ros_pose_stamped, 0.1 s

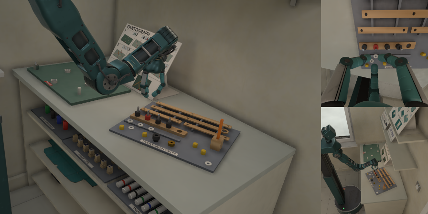R 529 30 918, 0 0 -100, -26 -97 0, 20, tips 0 -19 152, 16 9 152, -16 9 152. Base. Camera -281 -735 1393, 68 59 -43, 69 -71 12
pose: {position: {x: 0.5285, y: 0.0302, z: 0.9181}, orientation: {x: -0.991, y: 0.132, z: 0.000, w: 0.001}}
gripper: {position: 0.0205}
thumb: {thumb_x: 0.0000, thumb_y: -0.0186, thumb_z: 0.1523}
index: {index_x: 0.0160, index_y: 0.0093, index_z: 0.1524}
middle: {middle_x: -0.0160, middle_y: 0.0092, middle_z: 0.1524}
base: {forward: 0.0000, left: 0.0000, turn_left: 0.000}

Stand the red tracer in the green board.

pose: {position: {x: 0.5286, y: 0.0302, z: 0.8970}, orientation: {x: -0.991, y: 0.132, z: 0.000, w: 0.001}}
gripper: {position: 0.0203}
thumb: {thumb_x: 0.0000, thumb_y: -0.0187, thumb_z: 0.1523}
index: {index_x: 0.0153, index_y: 0.0087, index_z: 0.1519}
middle: {middle_x: -0.0152, middle_y: 0.0087, middle_z: 0.1519}
